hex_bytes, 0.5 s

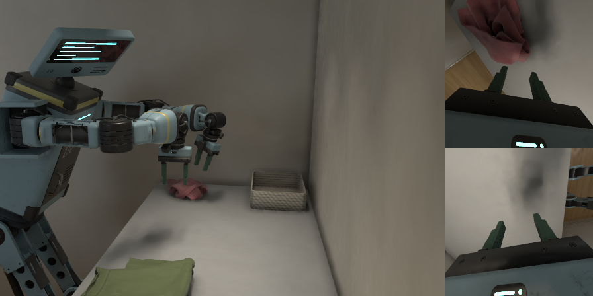R -152 485 1818, 0 100 0, -100 0 5, 60. L -77 526 2243, -28 95 11, 67 28 -69, 48. Base. Camera 682, 1 20 98, 100 -3 0

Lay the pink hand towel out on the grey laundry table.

8008008008008008007388E476A8AA8A469E3F990C800800800
